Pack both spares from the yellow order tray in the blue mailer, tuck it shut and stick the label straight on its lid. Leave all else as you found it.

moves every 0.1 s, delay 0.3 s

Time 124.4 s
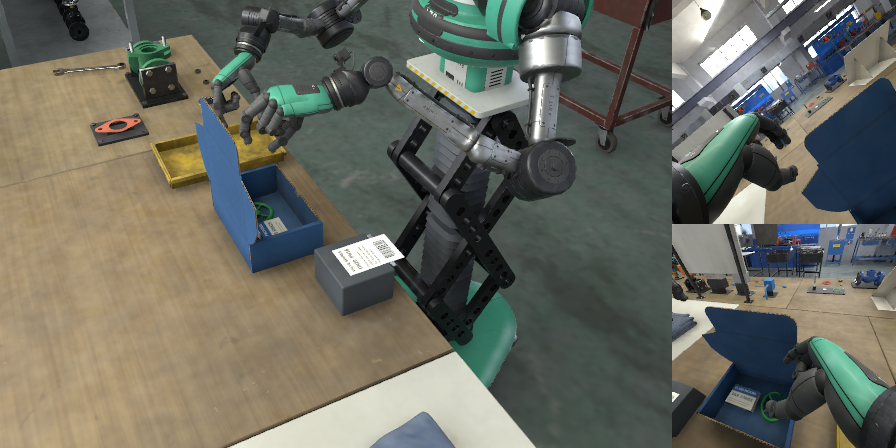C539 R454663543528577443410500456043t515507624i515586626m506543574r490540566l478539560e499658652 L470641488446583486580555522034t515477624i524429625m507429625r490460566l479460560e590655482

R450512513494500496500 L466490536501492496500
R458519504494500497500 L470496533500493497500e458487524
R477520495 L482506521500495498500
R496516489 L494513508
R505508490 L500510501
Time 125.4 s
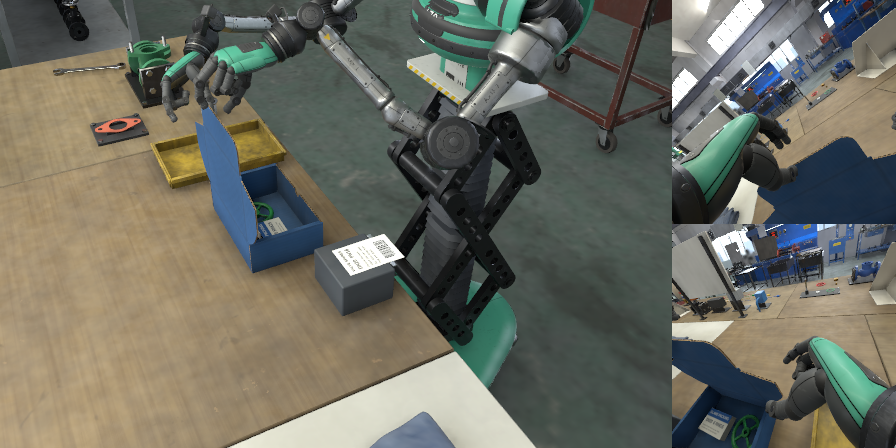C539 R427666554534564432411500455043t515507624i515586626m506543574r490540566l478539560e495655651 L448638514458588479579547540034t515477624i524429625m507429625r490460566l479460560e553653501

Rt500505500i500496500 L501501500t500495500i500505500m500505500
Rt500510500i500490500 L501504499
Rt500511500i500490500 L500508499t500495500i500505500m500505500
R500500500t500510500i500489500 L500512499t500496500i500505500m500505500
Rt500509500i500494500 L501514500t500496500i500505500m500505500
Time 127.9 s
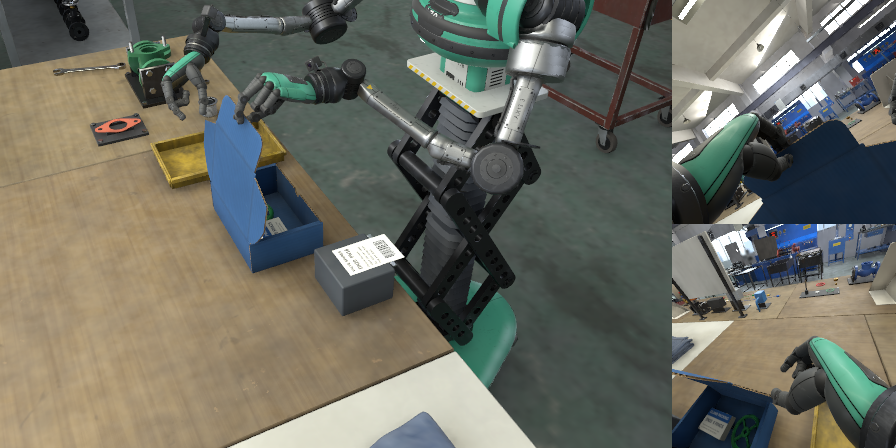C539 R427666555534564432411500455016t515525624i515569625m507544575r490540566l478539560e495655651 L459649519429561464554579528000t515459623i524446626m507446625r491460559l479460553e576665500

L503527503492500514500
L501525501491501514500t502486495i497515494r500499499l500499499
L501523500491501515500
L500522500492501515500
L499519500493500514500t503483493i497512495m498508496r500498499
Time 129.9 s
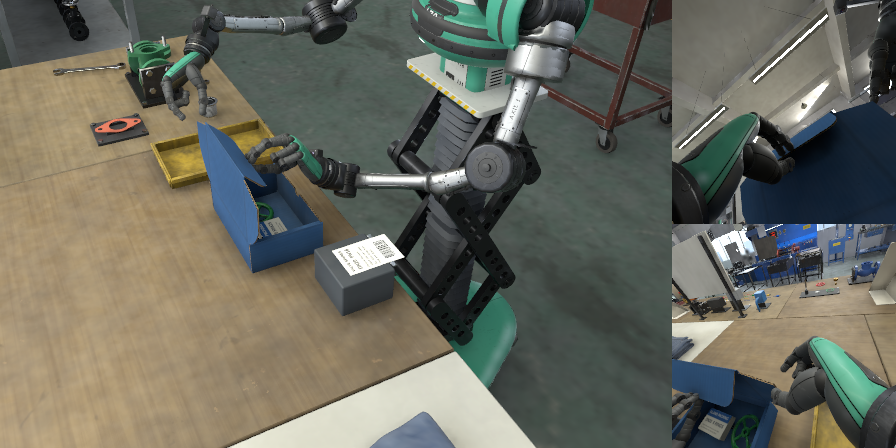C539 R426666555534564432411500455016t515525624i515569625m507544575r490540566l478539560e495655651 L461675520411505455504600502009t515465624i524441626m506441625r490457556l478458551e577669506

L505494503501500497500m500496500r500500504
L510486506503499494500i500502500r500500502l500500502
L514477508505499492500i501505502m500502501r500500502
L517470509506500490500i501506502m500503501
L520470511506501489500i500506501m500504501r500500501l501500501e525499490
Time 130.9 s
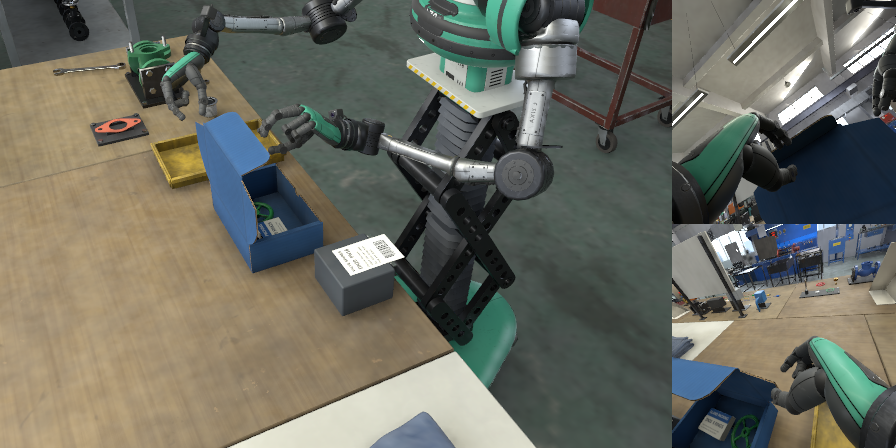C539 R426666555534564432411500455016t515525624i515569625m507544575r490540566l478539560e495655651 L471663525415531458528595514032t515477624i524431626m506429625r490459566l479461559e590669502

L523496457522509488500e536461457
L521496458522509488500e532452457
L516496459522509488500e527446460
L511497459522510487500
L505498459522509487500
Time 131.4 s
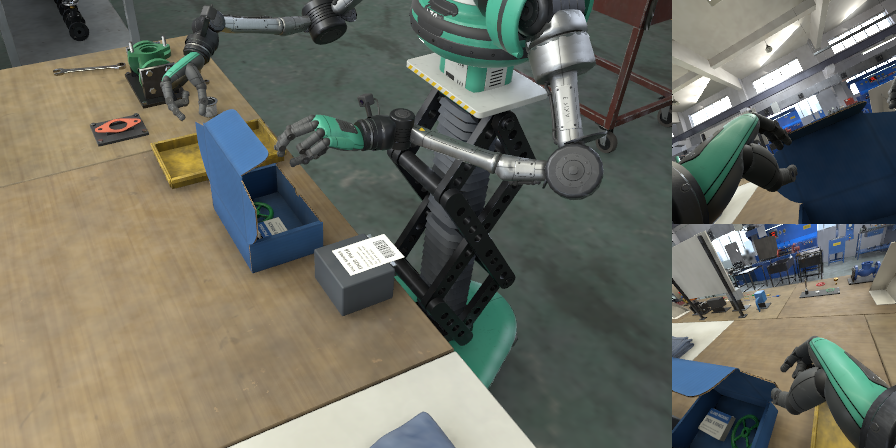C539 R426666554534564432411500455016t515525624i515569625m507544575r490540566l478539560e495655651 L481662507419557485549579537032t515477624i524430626m506429625r490459566l479461559e607658486

L500497460522509487500
L495497466519507490500
L493497472515506492500
L492499477513505492500
L492498479512505493500
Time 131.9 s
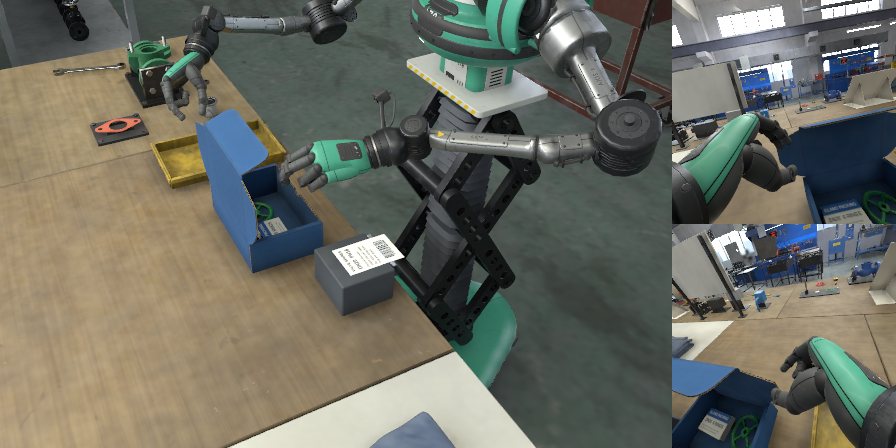C539 R426666554534564432411500455016t515525624i515569625m507544575r490540566l478539560e496655651 L484662490434572521571551550032t515477624i524430626m506429625r490459566l479461559e615630469

L492499482511504495500e486482493
L492499483509503495500e486485494
L492498485508503495500e486491496
L492499486508503495500e486497497
L490500486509504495500
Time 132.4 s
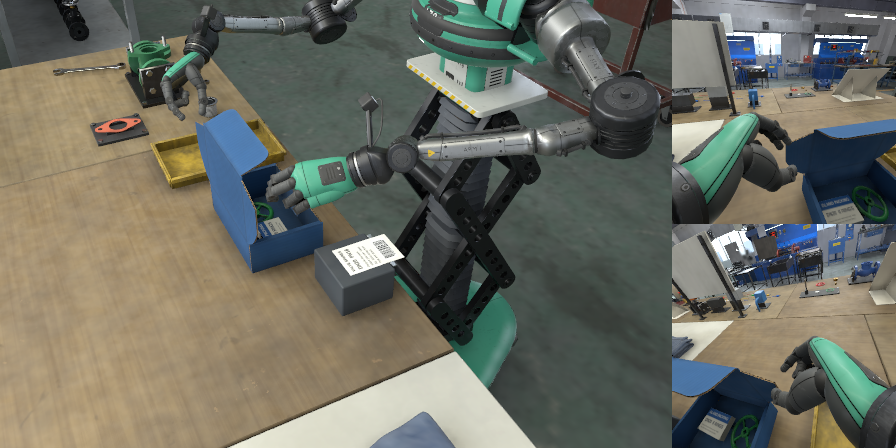C539 R426666554534564432411500455016t515525624i515569625m507544575r490540566l478539560e496655651 L480661479447572544581529551032t515477624i524430626m506429625r490459566l479461559e609618464

L483506484513506493500
L477509486515507492500
L481512497511505495500
L488511506505502498500
L496507507
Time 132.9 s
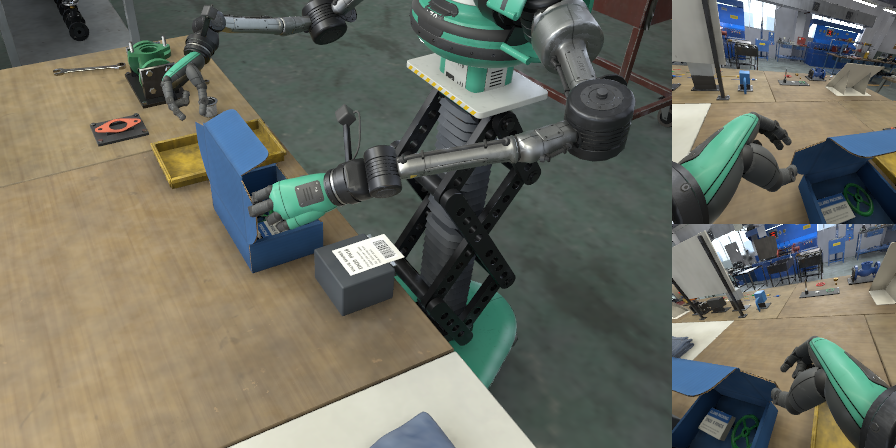C539 R427666555534564432411500455016t515525624i515569625m507544575r490540566l478539560e495655651 L473662471460567562588508547032t515477624i524430626m506429625r490459566l479461559e599619463

hold
hold
hold
R502503497t500503500i500498500 L498502502t500498500i500505499m500503500
R504506494t500504500i500496500 L496505506t500497500i500507499m500505500
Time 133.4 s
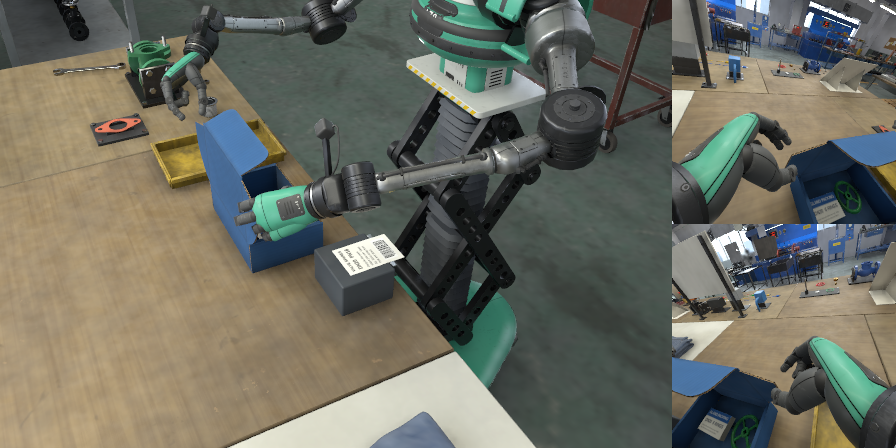C539 R426666555534564432411500455016t515525624i515569625m507544575r490540566l478539560e495655651 L469666473465564568590502544032t515477624i524430626m506429625r490459566l479461559e591624464

R507509491499500500500t500504500 L493508510500500499500i500506500m500505500
R509511489499500501500t500504500i500496500 L492510513t500497500i500504500m500505500
R509513488t500503500i500496500 L492511514t500497500i500505500m500505500
R508512488t500503500i500496500 L493511513t500497500i500505500m500505500
R505509491t500503500i500496500 L494508509t500497500i500505500m500505500
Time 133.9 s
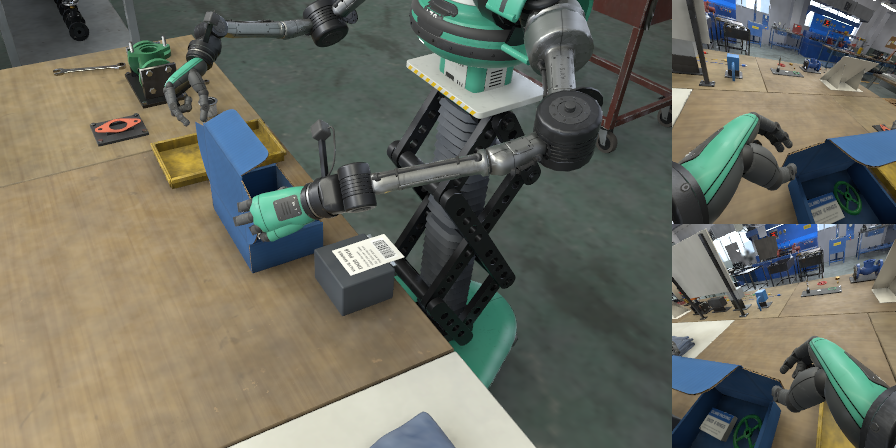C539 R428669552534564431411500455011t515529624i515565625m507544575r490540566l478539560e496656650 L467668475465564568589501545023t515474624i524437625m506435625r490459566l479461559e589624465

R503505495t500504500i500496500 L497505505t500496500i500505500m500505500
R502502498i501496500 L499502502t500496500i500505500m500505500
Rt500504500i501496500 Lt500496500i500505500m500505500
Rt500504500i501496500 Lt500496500i499502500m500505500
Rt500504500i500496500 Lt500496501i499500500m500505500
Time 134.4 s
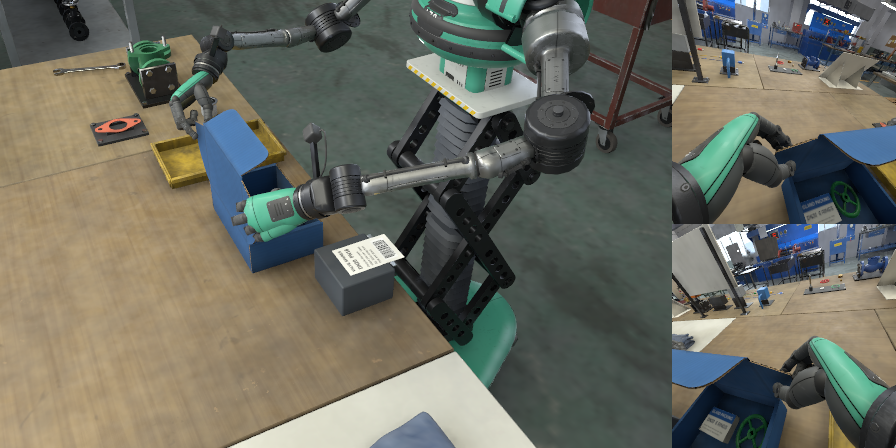C539 R431674547534564431411499455003t515533624i516560625m507544575r490540566l478539560e498659648 L464673480465564568589501545012t515470624i524444626m506442625r490459566l479461559e586626466

Rt500504500i500496500 Lt500496501
Rt500502500i500496500 Lt500495500m500500499
R500500501500501500500t500505498i501494498m500500499l500500499 L501500501500499500500t500496499i500503499m500502499
R502500501500506500500t501511496i502488495m500500497r500500497l500500497 L502500502500494500500t501490496i499506498m500506497r500500499l500500499
R505500502500511500500t502516493i503484492l501500497 L504500502500489499500t501485494i498509497m499510495r500500497l500500497
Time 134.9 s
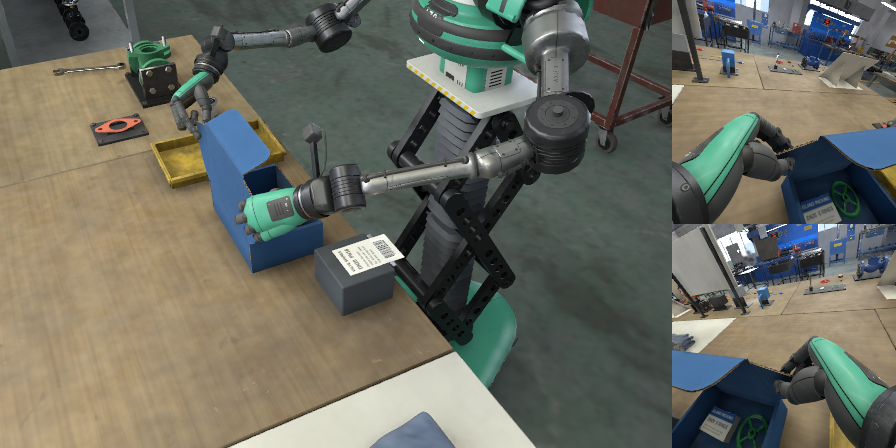C539 R431674547534564431411499455000t515538624i516554626m507544575r490540566l478539560e498659648 L464673480465564568589501545002t515464625i523447626m506448626r490459566l479461559e586627466

R507500502500512500500i503486493m500500497r500500497 L505500503500487499500t502483494i498508497m499510495
R506499502500511500500t502516494i503484493m500500497r500500497l501501498 L506500504500488500500m499510495r500500497l501500498
R506499501500511499500m500500497l501500498 L505500504501489500500t502483494r500500497l501499498
R506499500500512499500m500500497r500500497l500500498 L505500506501489500500l501499498
R508500500500514500500m500500497r500500497l500500498 L504500507500487500500m499511494r500500497l500500498
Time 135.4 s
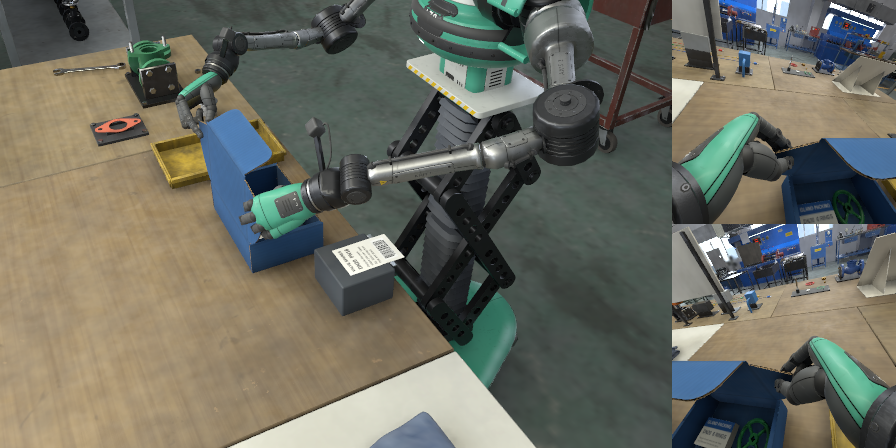C539 R433674547524564427405499469000t515540623i517553625m507544571r490540562l479540556e502661650 L465673481456565562582500558000t515462624i523449625m506448626r490459563l479460556e589621464

R510499499500515500500 L504500508500484500500l500500498
R511499498500516499500t503513495m500500497r500501498l500501498 L504500509501483500500r500499497l500500498
R512500497500517499500 L504499510501482500500
R512500496500517500500i502482492m500500497r500501498l500501498e523513482 L502499511500482500500
R512500494500517500500 L501499513500482500500t504484494m498513493r499499498l500499499
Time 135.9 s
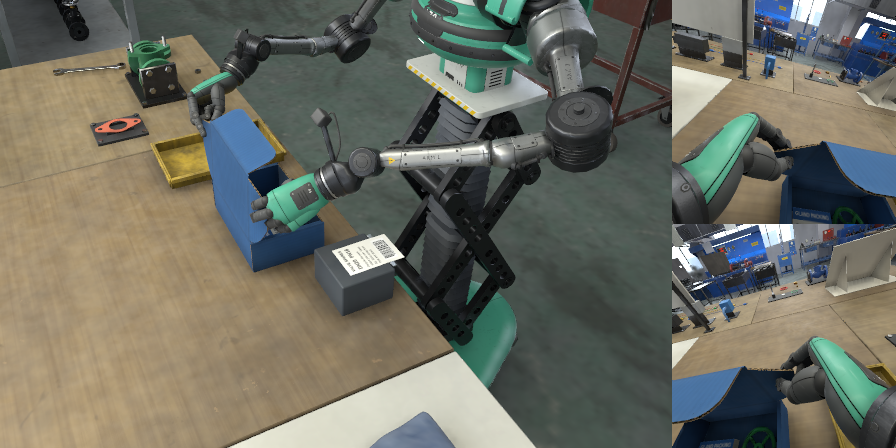C539 R435674548505564424400500493000t514542623i518554626m507544567r490540558l479540553e510667650 L468673483442565550565500576000t514461624i523450625m507447626r491460559l479460553e594625464

R513500493501517499500t507511496i504482493m500501498r499501499l500501499 L501499515501483500500
R515501491501517499500e520509475 L500499517501483500500
R516500488501517499500e512505478 L498499519501483500500
R515500487500515499500t505509497i499480491r500502499e505502482 L498499519501484499500
R513500487500513499500e499500485 L497499519501487499500m497510495r500499500
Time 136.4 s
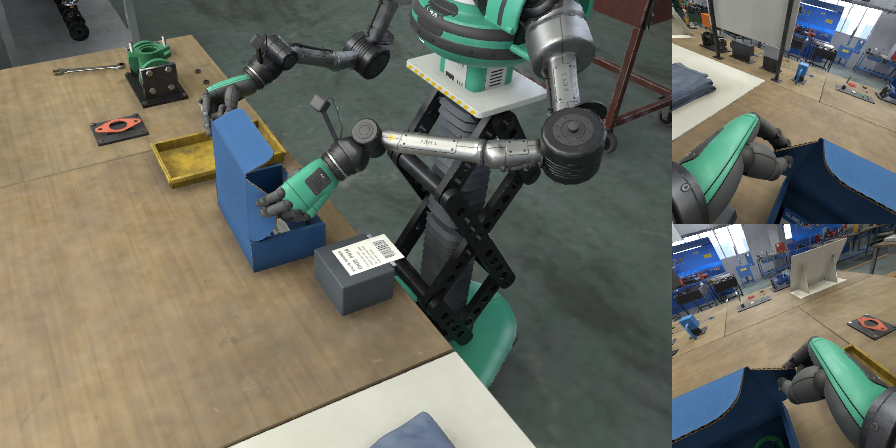C539 R439674548481565426403501526000t513544622i519555626m507545563r490541556l478542551e522673640 L470673486430565529538500593000t515461624i523448626m508448625r490458556l478459551e594633468

R510500488500509499500e496499489 L497500517501491499500
Rt505508497i497479490
R504500494 Lt499485494m501509495
R503500496t504513495 Li498511496m501507496
Rt505515495i503482493 L499500503i498512495
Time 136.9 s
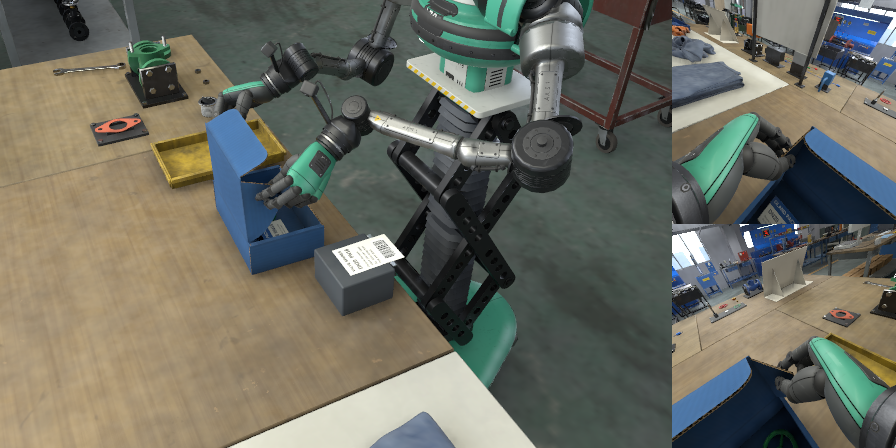C539 R443673545465565433412502548000t516543623i524555627m507545562r490543555l478542551e524675633 L470672491425566511514499599000t518461624i524445626m505449625r490457556l478459551e586641472

hold
Lt498484494i497511496
hold
R504501496t501507498i501490497 L500501505t499492497i499505498m500504498
R508501494500499500500t499500500i499500500e497499501 L501502509500501500500t501500500i501500500m500501500
R511501493t500499500i500501500e495499503 L501502513t500501500i501500500m500499500
R512502492t500498500i500500499e495498503 L502502516t500502500i500500499m500499500
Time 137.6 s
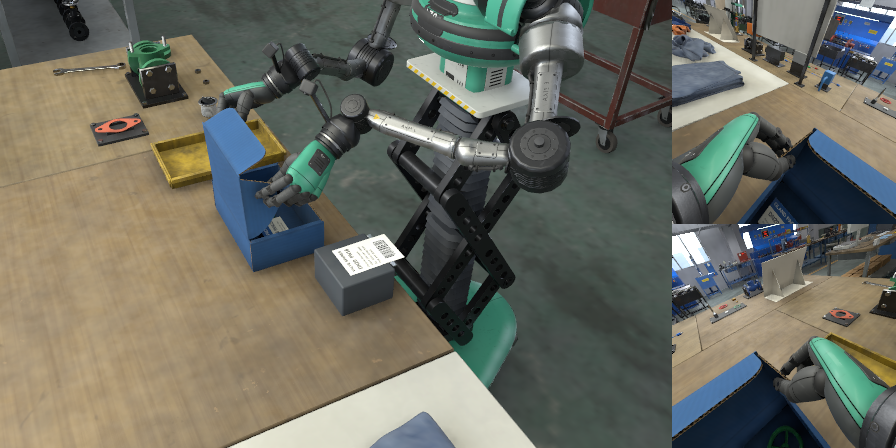C539 R444673544464565433412502548000t518541624i516555626m507545562r490543555l478542551e524674632 L470672492425566511513499599000t517462624i524446626m505450625r490457556l478459551e585642473

R512502492t500497500i501498499e496499502 L502503516t499502500i500500499m500499499
R513502492500498500500t500497500i501497499e496499502 L502503516500502500500t499501499i499502498m500498499
R512502492t498491500i500501498m500499504r500498504l500499503e498500501 L502503514500501501500t498507499i499495498m500489499r500501502l500500502
R511502493500499500500t497485499i500506497e500500499 L502503514t497514499i498491498m500483500r500502506l500501503
R508502496500496500500t497479499i500511496m500499508r500498507l501498506 L502503509500504500500t496520499i498489496m500481500r500500505l501503504
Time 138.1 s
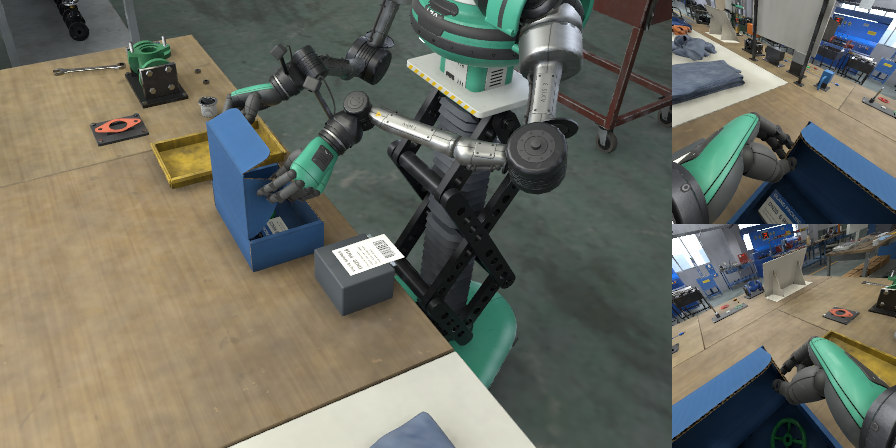C539 R447673542464565433413501549001t518538625i515563627m507545562r490543555l478542551e523674633 L471673496425565510513499599008t519466625i526439627m505447626r490457556l478459551e584643474

R503502503500490500500i501514496m500500505r500500504l500499503 L504503499500510499500t498516500i498488496m501484501r500501503l501502505
R498501509500485501500t500492500i501511497m499500506r500500504l500500503 L506502492500515500500t499507500i498492497r500500502l500500503
R495501512500482501500i501506499l500500502 L507501488500518501500t500501500r500500502l500500503
R493501512500481500500i501502501m500500503r500500502 L507501486500519500500i499500501r500500502e526475486
R489500511500481500500i500498502r500500502 L504500484500519499500t500499501i501503503r500500502e521473487
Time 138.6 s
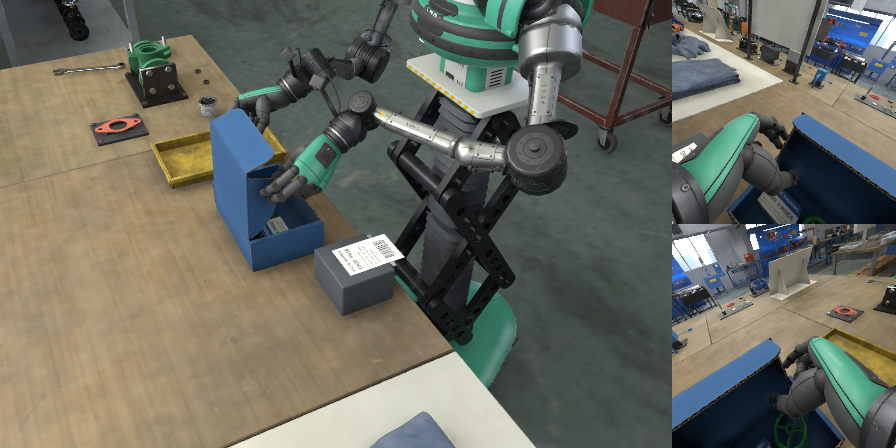C539 R452674540467564431410500543030t514516624i515579623m507544570r490541562l478540556e522674636 L472674501425564515520500598048t515485624i524420624m506425625r490459562l479461556e586643474

R486499510501481500500i500495502l501500501 L501500483500519499500i501505503l500500501
R485500510502481500500i500495502m500500501r500499501 L499500481499519499500r500501501
R484499509501481500500l501499501 L499499481499518498500r500501501
R484500509501481500500e472470523 L499498481499518498500
R484498509503483501500e472469519 L498497481499518498500
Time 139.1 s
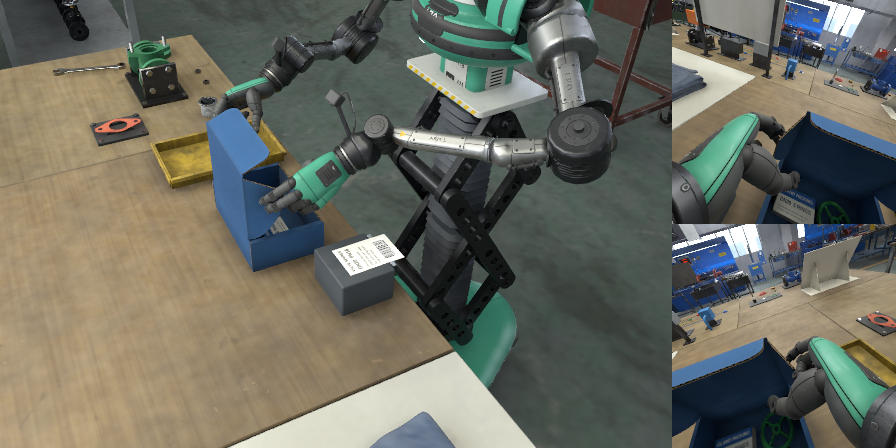C539 R449674545491565424401499511034t515514624i515583624m506544574r490541565l478540558e514667654 L475675495434565538551501586052t515486625i523418625m506421626r490459565l479461559e598632467

R482497510505484501500 L497496481497516497500
R481497510507485502500 L496494479495514496500
R479496510508486503500 L495492478493514495500
R479495509509486503500 L494491479492514495500
R481494504510486504500 L491492485491514494500
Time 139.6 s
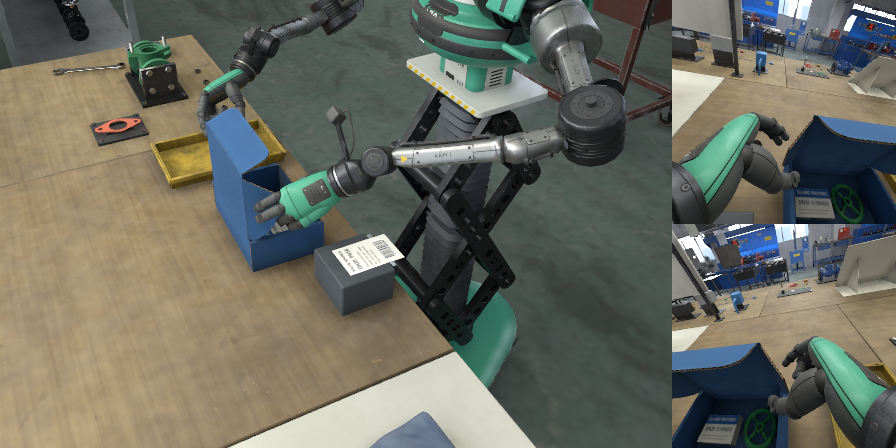C539 R442674550515568429402499478032t515514624i515580625m506543574r490540566l479539559e500653664 L474674486452568555576501565050t515486625i523420626m506421626r490460566l478461559e598620463

R484495498510486505500 L488493491490514493500
R489497489511487507500 L484495499488514493500
R494498482512489508500 L482497505487512494500
R497498481511491507500 L483499507488510495500
R497498485509493506500 L486498506490508496500
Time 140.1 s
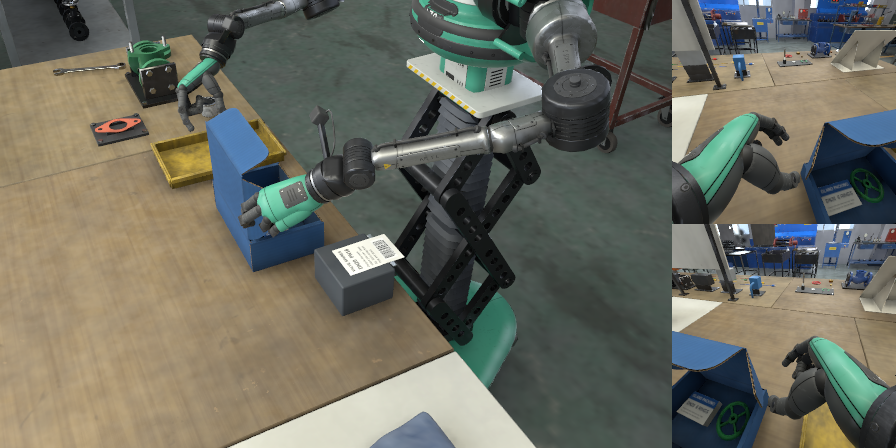C539 R432672554527580446411498454032t515514624i515580625m506544574r490540566l479539559e490643661 L471671477473580553590501544050t515486625i523421626m506421626r490460566l478461559e589614463

R498498492506496504500 L492499504494504498500
hold
R501500500500500500500
hold
hold
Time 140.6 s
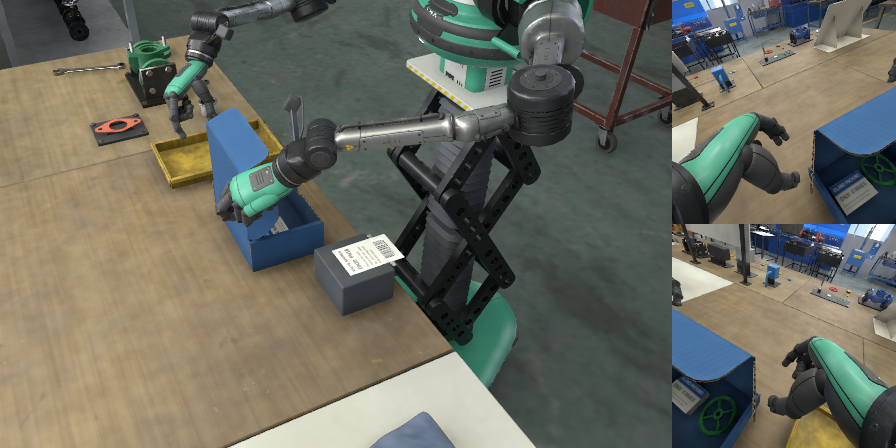C539 R430671547525590465420499441032t515514624i515580625m506544574r490540566l479539559e484640649 L464670479487590541596501529050t515486625i523420626m506421626r490460566l478461559e577613465

Re504507496
R501499499e508516491
Re511520487
R501500500e512521485
Re513520484
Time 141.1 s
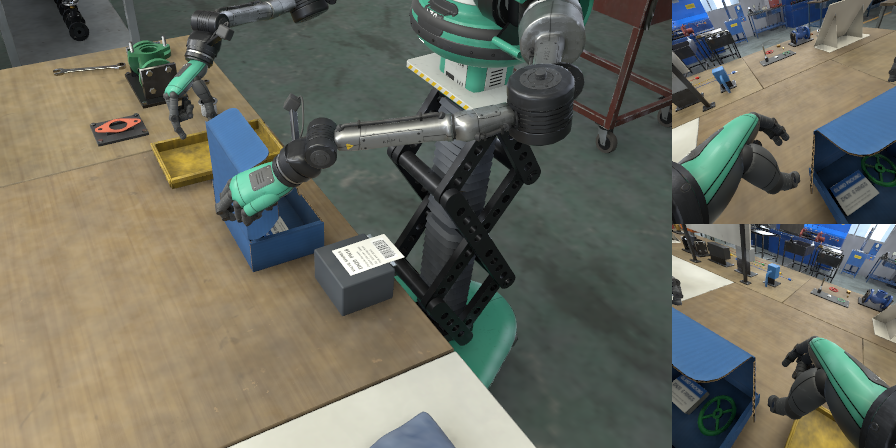C539 R430671547524591466420499440032t515514624i515580625m506544574r490540566l479539559e484642648 L463670479487591540596501529050t515486625i523421626m506421626r490460566l478461559e577613465

R503501500e512518487 L500500503500501500500
R511500500500501500500e510513496 L501500511500502499500
R518500498501502500500 L501499519
R521499494 L502499523500501500500
R520499490 L501499523
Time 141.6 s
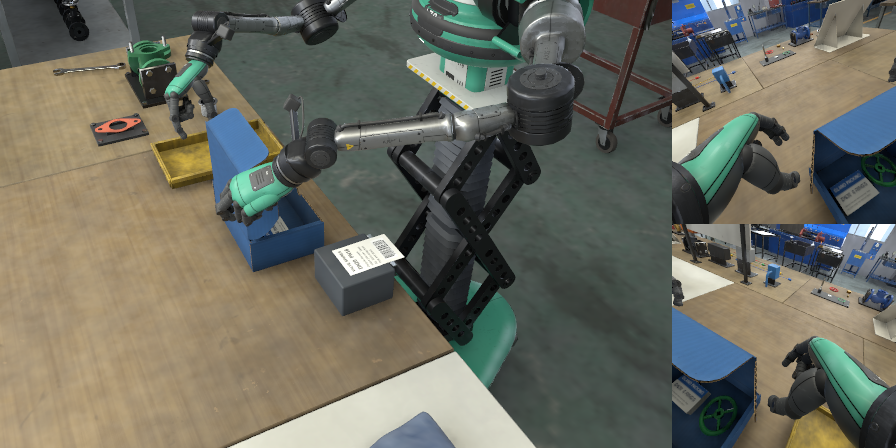C539 R430671547525590465420499440032t515514624i515580625m506544574r490540566l479539559e490652641 L464671480487591540596501529050t515486625i523420626m506421626r490460566l478461559e577613465

R519500486499500500500 L499500523
R517501486498499502500 L499501522500501503500t502500500
R517503491494498505500 L503503519499502507500
R519505498491496508500 L509505516498503512500
R519507505488495510500t502500501 L515507514498505515500t503500500
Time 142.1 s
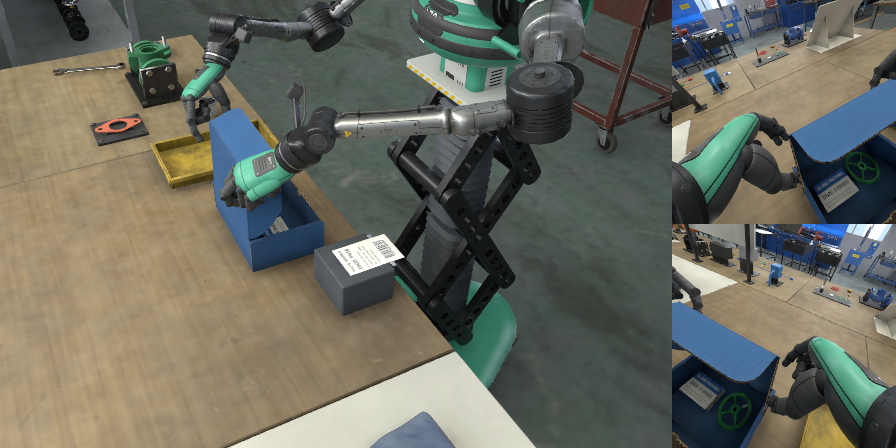C539 R440671543524591465418499442032t514514624i515580625m506544574r490540566l479539559e494656641 L464670490488591540596501527050t513486625i523420626m506421626r490460566l478461559e577613465

R519508508487494511500 L517508512499506517500
R518511508486493510500 L517510510501507517500t503500500
R515512507487492507500t502500500 L514512509502508515500t503500500e512496498
R510512506489492504500t502501500i499499500 L510512506503508512500t502500499e495477498
R507511505491493502500i499498500e505497516 L507510503503507509500e487473498
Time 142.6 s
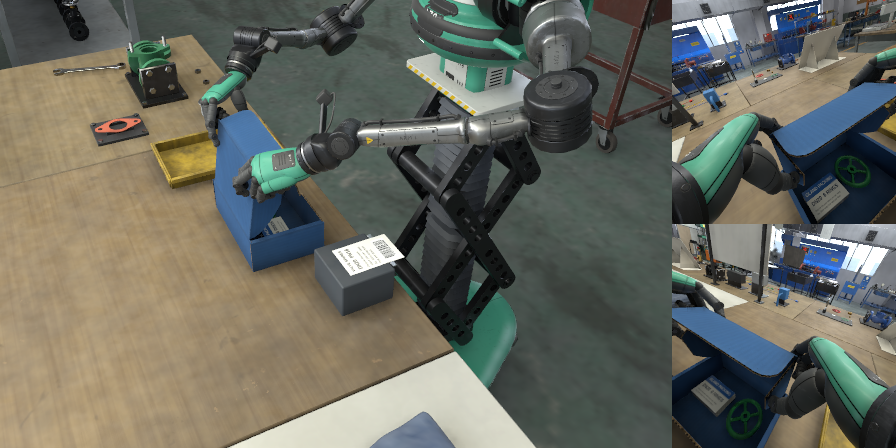C539 R447673541515588454423480439033t514514624i515580625m506544574r490540566l479539559e503661650 L468673498474588539596519521050t514486625i523420626m506421626r490460566l478461559e586616463

R507511504492493502500e503494514 L508510502503507507500
R508512505490491503500i500499500e503492513 L509511503504509509500i501502499
R509518506489489502500t500505500i501495500m500500499e508502507 L511517504504511511500e489507502
R508520506488488502500t500510499i502490499m500500497r500500497l500500498 L510519504505513512500t500499501e490517503
R507521505488487503500t500513498i502486499 L509521503505514511500i500502500e487522505
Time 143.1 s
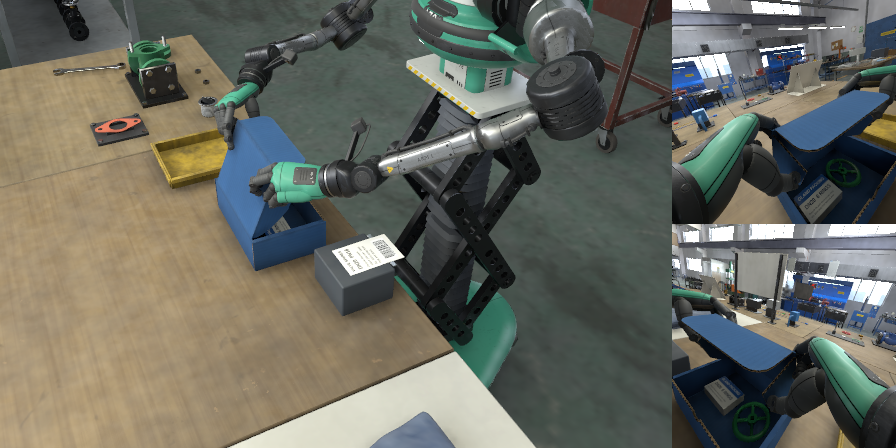C539 R454679544513578438436459435033t515514625i514581625m506544574r490540566l479539559e508661660 L474678501460578548591541509051t516486624i523419626m506421626r490460566l478461559e585609463

R506520504489488503500t501508499i501491499m500500497r500500497l501500497 L507519502504513510500t500497501e487523506
R505517503491489502500t501504499m500500497r500500497 L505515502503511508500i499502500e488520506
R504512502494493501500t501500500i499497500m500500497r500500497l501501498 L503510501502506505500e491513504
R502506500498497500500t502499500i499498500m500500497l500501498 L500503501501502502500t501497500e496505502
Rt502498500i499499500r500501499 Lt501496500
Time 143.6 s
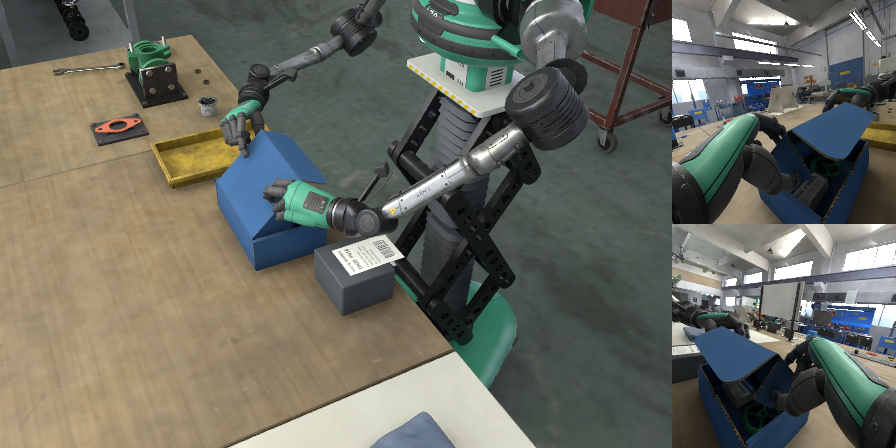C539 R459687546523565427454442433023t515522624i516576625m506544571r490540563l479539557e515666657 L479687503459565564581558494052t515488625i524421625m506421626r490460566l478461559e579616465

Ri500499500m500501500
Ri499500500m500500502r500501501l500500501 L500500500
Rt501498500m500500503r500500502l500500502 Lt501496499i500501501
Rt501498501r500500502
Ri500499500m500500502r500500502l500499502e494497505
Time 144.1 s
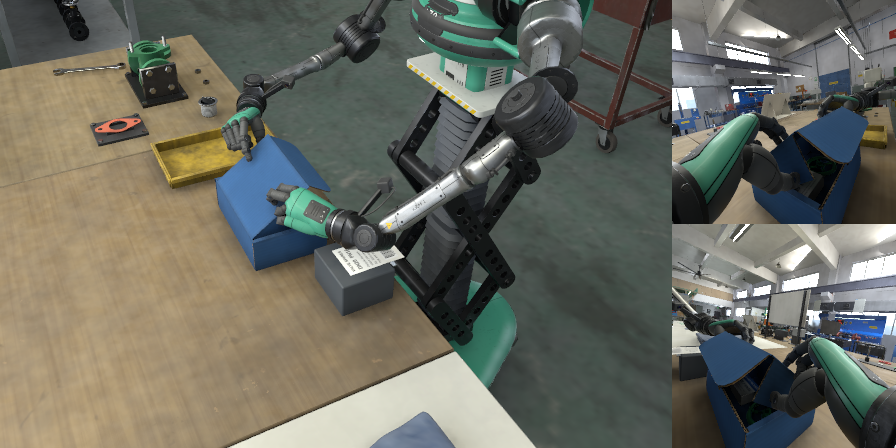C539 R459689546527561425458438434026t515520624i515577625m506544568r490540560l479540554e516668653 L480689504460562568578562490051t515487625i524421625m506421626r490460566l478461559e577619466

Re490493509 Li500501500
R499501500i501500500e488491509 Lt501499500i500499500m500498500
R493495504501500497500t500500499i500499500l500501500e487490507 L500498498497503498500t501505500i500492500m500493500
R486489508503500495500i499500500m500500499r500500499l500501499 L501496496493505496500t501508500i500490499m500492499e500491498
R484479510504503496500t499499500i499501500 L501494495491507494500t501509500i500491499m500495500e502489498
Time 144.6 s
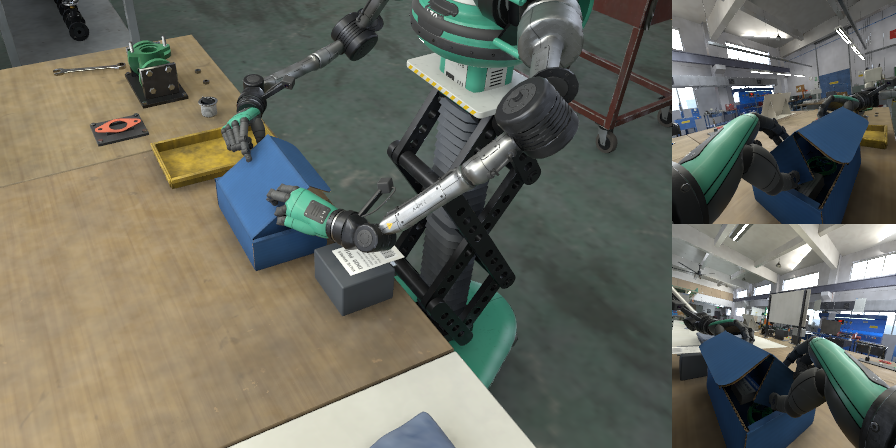C539 R460690546527561426458438434028t515517624i514578625m506544571r490541563l479539557e514667655 L480689504459562567578562490049t515485624i524421626m506421626r490460566l478461559e577619466

R487472510504507499500t500498500i500503500 L502494495490508494500t501507500i500495499m500498500e501488498
R494464509505512504500t500492500i501507500m500500502r500500501l500500501 L502493494491507495500t500503500e499488498
R501462506506515507500t500487500i501512500m500500503r500500502 L503495495492506495500t499500500e499489499
R505466502504513507500t500485500i500513500l500500502 L502496496i500502501e500494499
R505476500502510505500i500508500r500500502e487470520 L501498498498501499500i500503501
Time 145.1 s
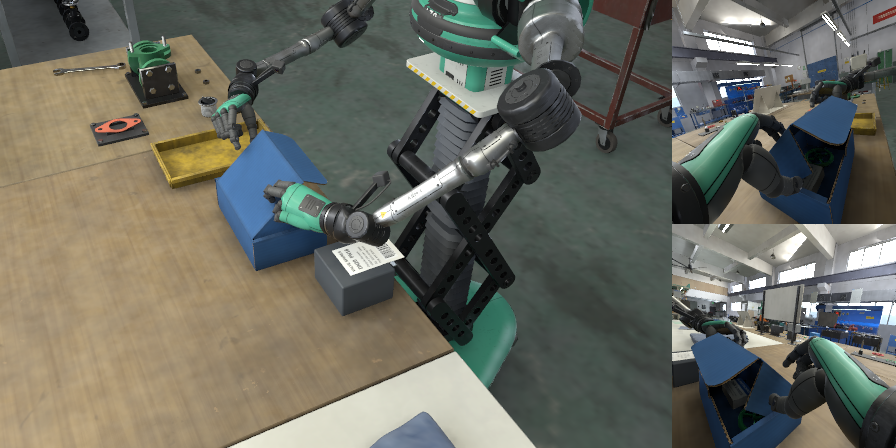C539 R454682550526564427452443433030t515516624i514579625m506544570r490541563l478540556e508660662 L480687502470572563580555476068t516494624i524409625m507413625r490460566l478461559e577615465

R506484499502507504500m500500501e495485511 L501502500i500504501
R506481498501506504500l501499501 Lt500499500i500506500
R511485494502508505500
R515487490504512507500 Li500505500
R519491487505516508500 Li500506500
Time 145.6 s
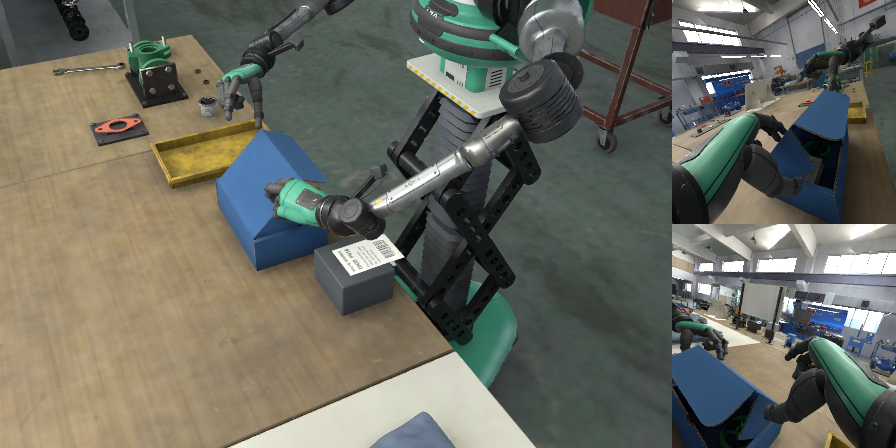C539 R454669552506570429445443439054t515500624i515594625m506544573r490541565l478540558e502645676 L481686500476578558581549468069t515494624i524408625m507412625r490460566l478461559e577612465

R524497483505518509500
R528502478505518510500 Li499506500
R530504475506518510500
R532505473506517509500e557521448 Li499505501
R532505471506517509500e545511455
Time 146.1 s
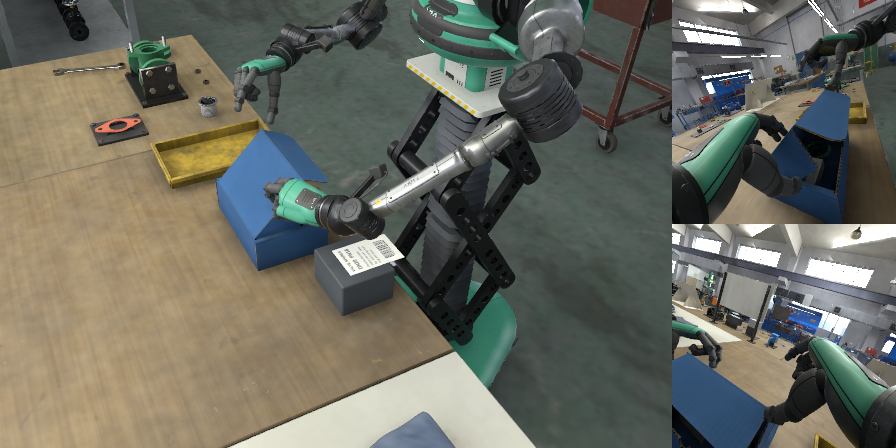C539 R462662546480574436439439449055t515499624i515594625m506544574r490541566l479539559e522667663 L481686500476578558581549468067t515494624i524411625m507413625r490460566l478461559e577612465

R532505467506517510500e531505459
R531505463506517510500e515502459 Li499505500
R527502464505515509500e499499462
R521501471504511507500e491498469
R513501481503507505500e491498478
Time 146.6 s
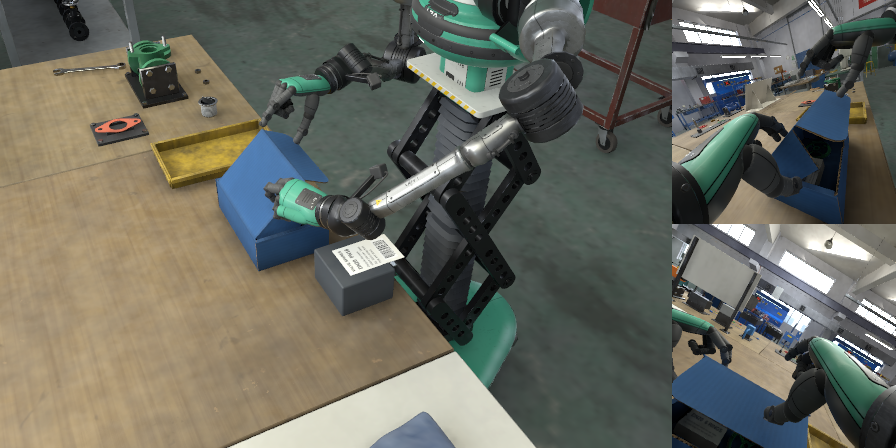C539 R475664535454575452435435461055t515499624i515594625m506544574r490541566l479539559e547678637 L481686500476578558581549468066t515494624i524412626m507413625r490460566l478461559e577612465

R505501491e495499489 Li500505500
R501500498e498499497
R500499501500500500500e499500500
hold
R500500500 Li500504500
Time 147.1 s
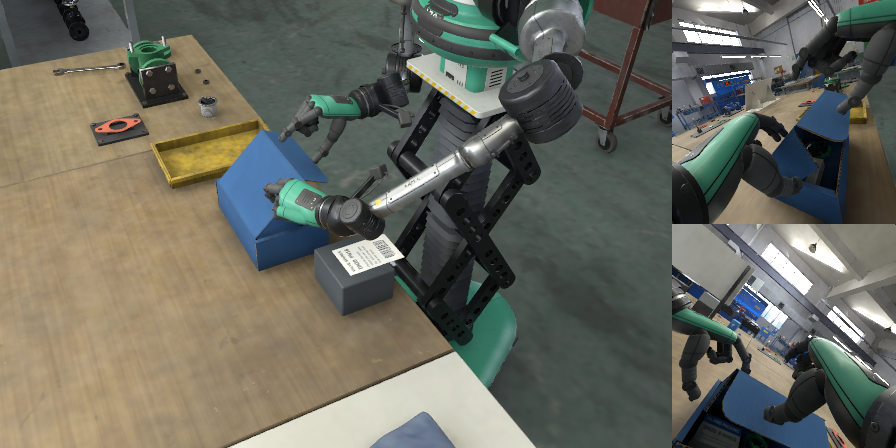C539 R485666520436571469436429470055t515499624i515594625m506544574r490541566l479539559e545677623 L481686500476578558581549468066t515494624i523413625m507413625r490460566l478461559e577612465

R500502500 L501500500500500499500
R499507502500498500500e492500508 L502499500501499497500
R498514503e485500512 L503499501501498497500
R496520502e484500510 L503501501500499499500i499503500
R494524499 L503503502499500502500
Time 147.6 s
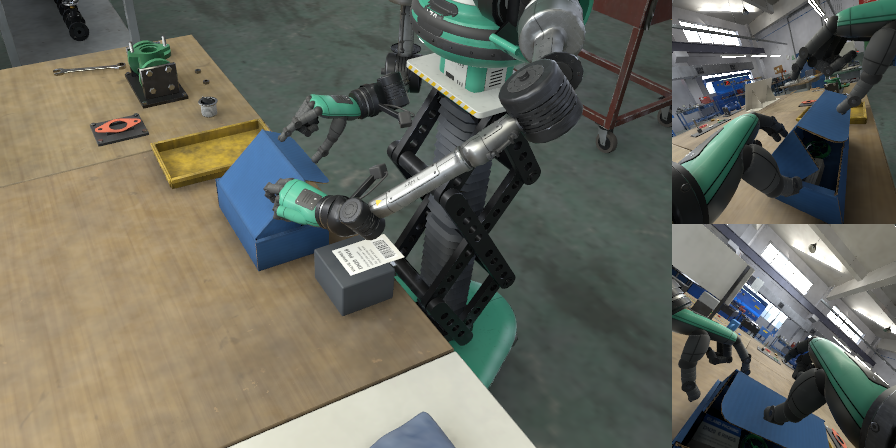C539 R485665520436570469436429470055t515499624i515594625m506544574r490541566l479539559e545677623 L481686500476578558581549468066t515494624i524413625m507413625r490460566l478461559e577612465

R492524496 L503504502
R490521494 L503504501499500502500i500501500
R488518494t500500501 L503504501499500503500
R489516495 L504505502498500503500
R494515497 L504507502498500504500i500499500
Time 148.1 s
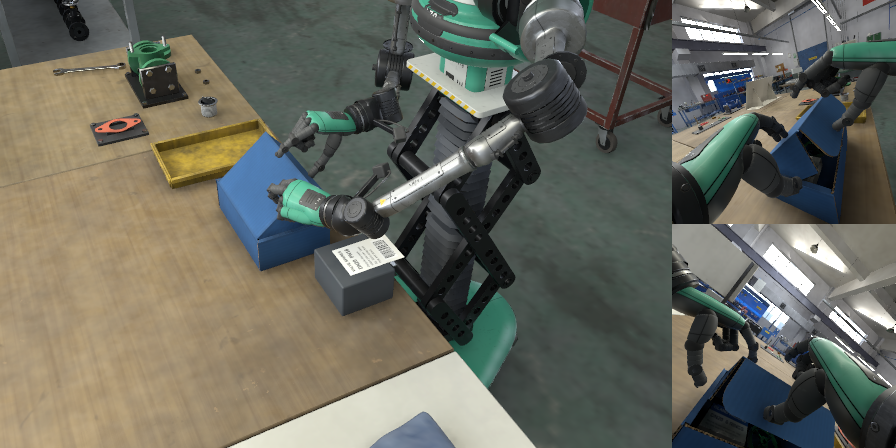C539 R483675521437570468437429469054t515499624i515594625m506544574r490541566l479539559e539677627 L483687501476578558582548469065t515494624i523415625m507413625r490460566l478461559e579612464

R499514499 L505510503497500505500i501499500
R502512501 L506512503497500506500i501499500
R503510502t501503500 L505512503497500506500
R505507503 L505514504497500506500
R505503503t501504500 L504513503497500505500
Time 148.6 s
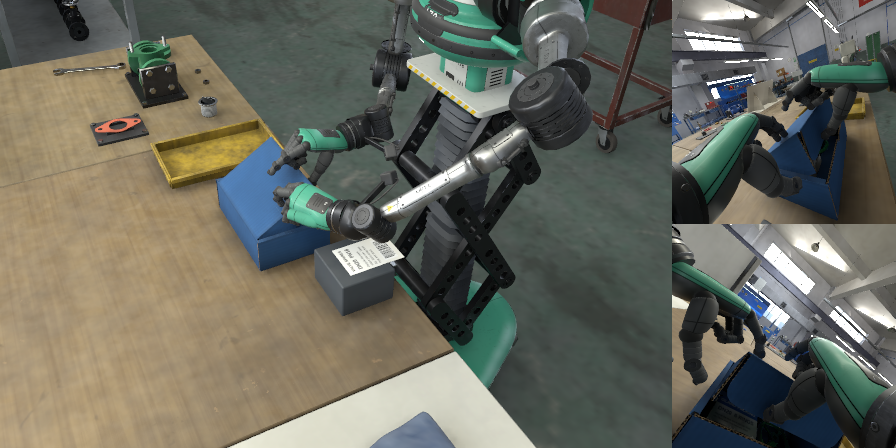C539 R479684518437571468437429469056t514497625i515594625m506544574r490541566l479539559e538677626 L485690501471578555579553468066t515494624i523413625m507413625r490460566l478461559e582615464

hold
Rt501505500 L501504502499501500500
Rt501506501 Li500503501
Lm500503500
Rt500507501
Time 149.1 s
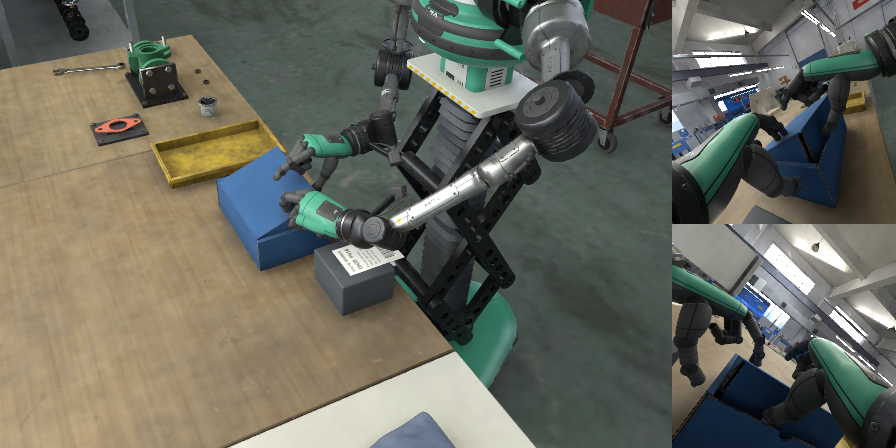C539 R481687519437570468437429469057t515497624i515594625m506544574r490541566l479539559e539677628 L487695502463577552573559466068t515494624i524411625m507411625r490460566l478461559e584620464

R502499501 L501503502499500499500i500504500
R506499503t500508501 Lm500504500
R509496508 L502506502499500501500i500504500
R508491514 L504511502497500504500i500504500
R503485520t500502500 L504515502496500506500
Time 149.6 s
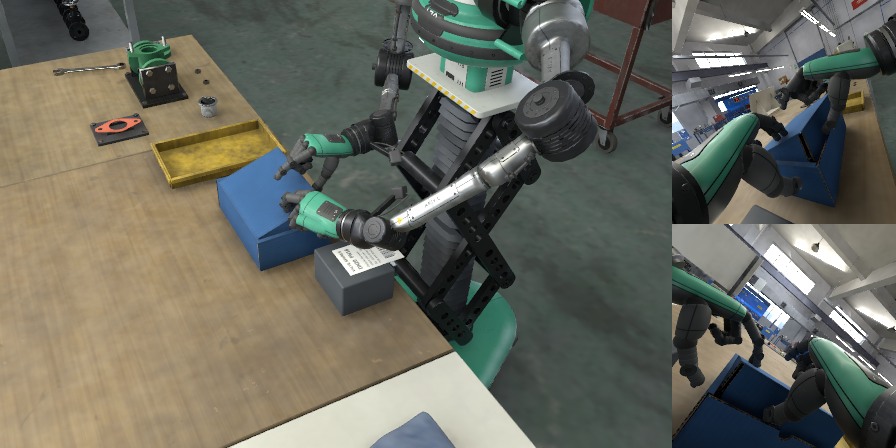C539 R482687520437570468437429469055t515498624i515594625m506544574r490541566l479539559e539677628 L487695502463577552573559466067t515494624i524411626m506411625r490460566l478461559e584620464

R495480526t500497500e493499523 L503515502496500506500
R486479527t500496500e484497525 L502514501496500505500
R480483525e483496523 L501512501497500504500m500504500
R479489520t500498500 L500510500
R480493515 Lt499502500i500499500
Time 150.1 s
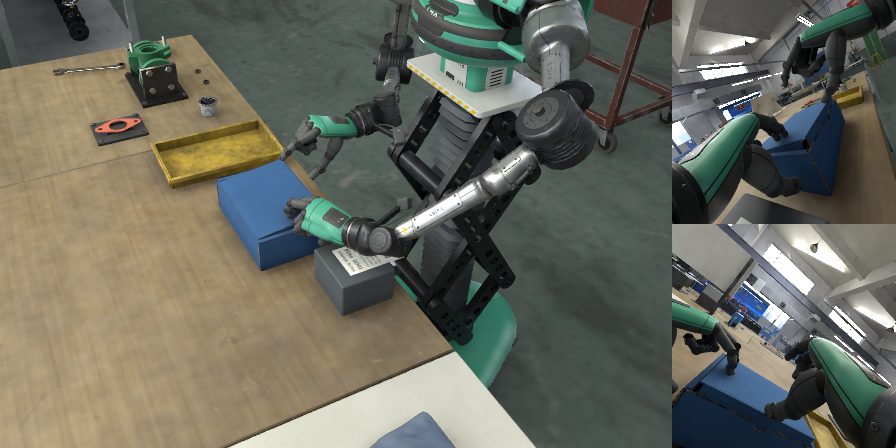C539 R483680530436570468437429469052t515502625i515594625m506544574r490541566l479539559e540677636 L488700502455576548568564463066t515493624i524414625m506412625r490460566l478461559e586624465

R485496509 L501501498i500498500
R493498504 L502494496i500498500
R498499501500500500500 L504487494t499502500
L508482491i500499500m499500500
L509485492t499502500m500498500
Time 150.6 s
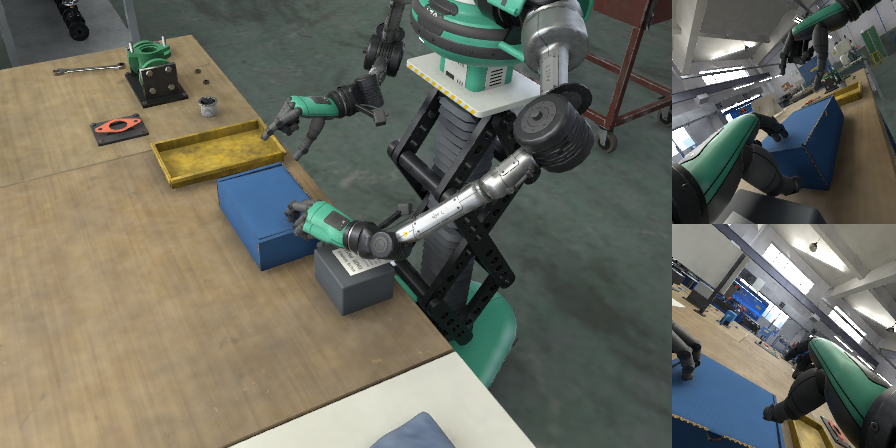C539 R474676538437570468437429469055t515499625i515594625m506544574r490541566l479539559e534676645 L488702503453575546566564462064t515493624i524414625m506413625r490460566l478461559e586626466

L505491496
Lm501498500
L499500500m500499500
L499500500
Lt500500499
